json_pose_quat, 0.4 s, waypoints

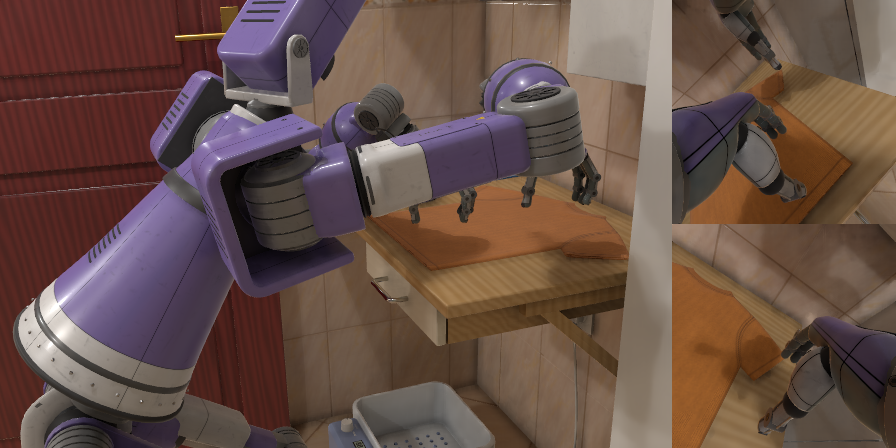R 627 -1 901, -1 0 -100, 99 -15 -1, 82, tips 15 -7 124, 21 89 125, 4 91 125, -12 89 122. L 460 107 862, 0 0 -100, -93 36 0, 71, tips 15 -4 124, 21 -90 125, 4 -91 125, -12 -89 122. Base. Camera -119 -944 1268, 32 89 -33, 93 -35 -5
{"right": {"position": [0.627, -0.001, 0.901], "rotation": [0.001, -0.760, -0.650, 0.003], "gripper": 0.082, "thumb": [0.015, -0.007, 0.124], "index": [0.021, 0.089, 0.125], "middle": [0.004, 0.091, 0.125], "ring": [-0.012, 0.089, 0.122]}, "left": {"position": [0.460, 0.107, 0.862], "rotation": [0.002, 0.566, -0.824, -0.001], "gripper": 0.071, "thumb": [0.015, -0.004, 0.124], "index": [0.021, -0.090, 0.125], "middle": [0.004, -0.091, 0.125], "ring": [-0.012, -0.089, 0.122]}, "base": [0.000, 0.000, 0.000]}

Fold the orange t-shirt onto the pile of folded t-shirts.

{"right": {"position": [0.690, -0.010, 0.864], "rotation": [0.000, -0.780, -0.625, -0.003], "gripper": 0.076, "index": [0.021, 0.081, 0.125], "middle": [0.004, 0.083, 0.125], "ring": [-0.012, 0.081, 0.122]}, "left": {"position": [0.461, 0.082, 0.850], "rotation": [0.001, 0.621, -0.784, 0.002], "gripper": 0.058, "thumb": [0.015, -0.011, 0.124], "index": [0.021, -0.082, 0.125], "middle": [0.004, -0.083, 0.125], "ring": [-0.012, -0.081, 0.122]}}
